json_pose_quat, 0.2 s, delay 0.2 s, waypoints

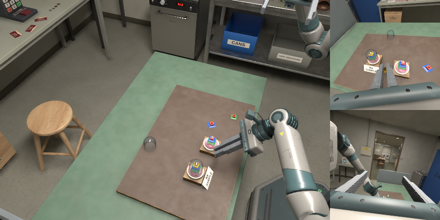R 429 -122 510, 13 99 -7, 99 -12 4, 128. L 530 173 102, 68 20 -71, 28 -96 0, 11. Camera 517 749 947, 24 -62 -74, -94 -33 -2
{"right": {"position": [0.429, -0.122, 0.510], "rotation": [0.440, -0.539, -0.495, -0.521], "gripper": 0.128}, "left": {"position": [0.530, 0.173, 0.102], "rotation": [0.055, -0.916, -0.128, -0.377], "gripper": 0.011}}

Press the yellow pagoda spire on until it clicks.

{"right": {"rotation": [0.439, -0.539, -0.495, -0.521]}, "left": {"position": [0.556, 0.122, 0.128], "rotation": [-0.005, -0.925, 0.016, -0.380], "gripper": 0.007}}
